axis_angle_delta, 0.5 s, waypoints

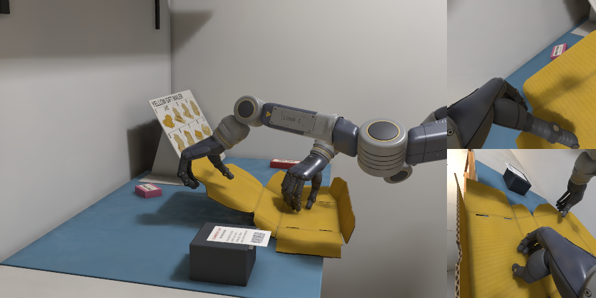R 525 -18 840, 9 10 -99, 67 73 13, 29, tips 15 26 124, 21 69 126, 4 70 125, -13 70 122, -27 72 109. L 789 122 918, 13 -1 -99, -99 1 -13, 58, tips 74 29 98, 20 -43 118, 5 -44 116, -11 -44 113, -22 -47 102. Base. Camera 508 1216 1253, 18 -96 -21, -98 -19 1

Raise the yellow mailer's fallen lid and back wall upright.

right position: 0.1 0.0 -1.2; rotation: 0.84 0.05 0.55 0.1; gripper: 3.3; thumb: -0.1 -0.4 0.1; index: 0.0 0.0 0.0; middle: 0.0 0.0 0.0; ring: 0.0 0.0 0.0; little: 0.0 0.0 0.0
left position: -1.9 0.0 -2.9; rotation: 0.08 -0.99 0.13 0.5; gripper: 5.8; thumb: 0.0 0.0 0.0; index: 0.0 0.0 0.1; middle: 0.0 0.0 0.0; ring: 0.0 0.0 0.0; little: 0.0 0.0 0.1
base: 0.0 0.0 0.0
